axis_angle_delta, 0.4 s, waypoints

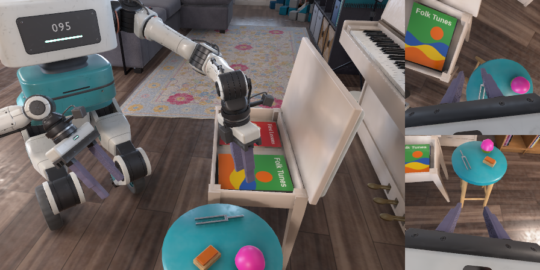R 443 -29 557, 51 36 -78, 58 -81 0, 60. L 617 284 571, 11 15 -98, 98 -17 9, 46. Camera 1058 -162 1106, -68 47 -56, 57 82 0

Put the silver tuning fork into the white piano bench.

right position: 0.0 -0.2 0.1; rotation: -0.33 0.16 -0.93 0.3
left position: 1.9 -9.8 -6.7; rotation: 0.02 0.31 -0.95 17.8
